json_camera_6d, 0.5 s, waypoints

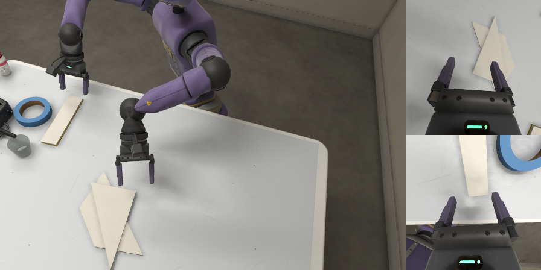R -424 -155 1071, -16 82 55, -98 -22 5, 68. L -172 115 836, 2 99 16, -99 4 -14, 68. Camera 873, 9 -58 -81
{"right": {"position": [-0.424, -0.155, 1.071], "rotation": [-0.156, 0.531, -0.833, -0.975, -0.216, 0.045], "gripper": 0.068}, "left": {"position": [-0.172, 0.115, 0.836], "rotation": [0.141, 0.160, -0.977, -0.990, 0.039, -0.136], "gripper": 0.068}}

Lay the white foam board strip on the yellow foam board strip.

{"right": {"position": [-0.379, -0.235, 1.072], "rotation": [-0.157, 0.534, -0.831, -0.976, -0.213, 0.047], "gripper": 0.068}, "left": {"position": [-0.171, 0.114, 0.836], "rotation": [0.141, 0.161, -0.977, -0.990, 0.038, -0.136], "gripper": 0.068}}
